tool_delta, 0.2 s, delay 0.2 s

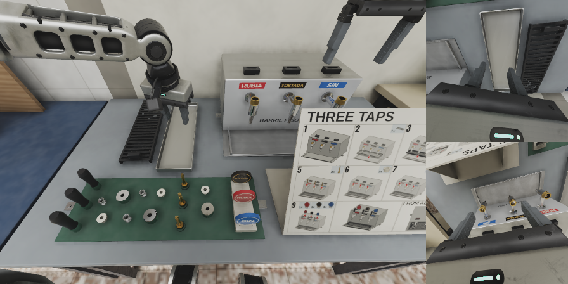R 299 136 371, 0 100 0, -100 0 -1, 101. L -106 307 382, 2 98 18, -96 -3 29, 47. Base. Head 8 47. Camera 1204, 0 73 68, 100 0 0

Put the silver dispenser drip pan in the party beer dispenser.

R500500500 L456480531496493471487 B500500500
